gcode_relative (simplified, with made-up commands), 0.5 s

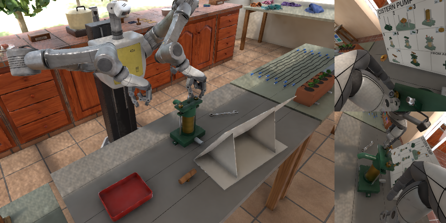R 594 -227 265, -1 0 -100, 51 86 0, 12, tips 15 31 135, 17 71 136, 7 47 80, -11 43 71. L 659 35 223, 0 1 -100, -68 -74 -1, 9, tips 16 -33 134, 17 -69 136, 7 -48 70, -11 -46 63. Base. Camera 1269 -652 765, -63 53 -57, 65 76 -3

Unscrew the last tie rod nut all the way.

T1 G91 G1 X0.3 Y0.2 Z-0.2 A0.0 B0.0 C0.0 S11.8
T2 G91 G1 X-0.5 Y-0.1 Z-0.2 A-0.1 B0.5 C-59.7 S11.0
T2 M100 (index) -0.7 1.2 -1.0
T2 M100 (middle) -0.9 0.5 5.5
T2 M100 (ring) 0.1 1.3 4.3
